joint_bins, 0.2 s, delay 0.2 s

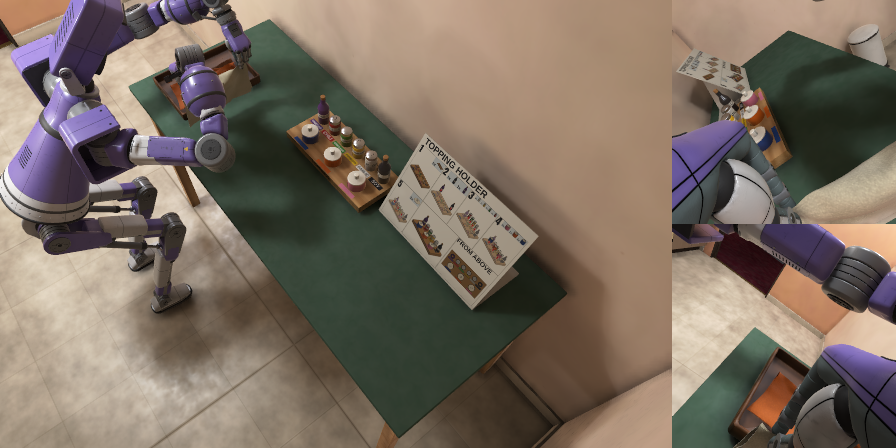R joints 122 49 -62 123 111 -76 -13, 394 -54 185, 1 1 -100, 0 100 1, 0, tips 14 38 124, 17 52 126, 7 45 63, -10 43 55. L joints 126 10 -65 58 102 -83 -41, 600 -59 182, 0 -2 -100, 0 100 -2, 0, tips 15 -38 125, 17 -52 126, 7 -45 63, -10 -43 56. Torso joints 276. Base. Camera 43 -1341 1367, 31 42 -85, 79 -61 -1

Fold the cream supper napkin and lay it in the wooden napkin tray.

128 129 128 128 128 128 128 0 128 128 128 128 128 128 128 128 128 128 128 128 128 128 128 128 128 128 128 0 128 128 128 128 128 128 128 128 128 128 128 128 128 129 142 128
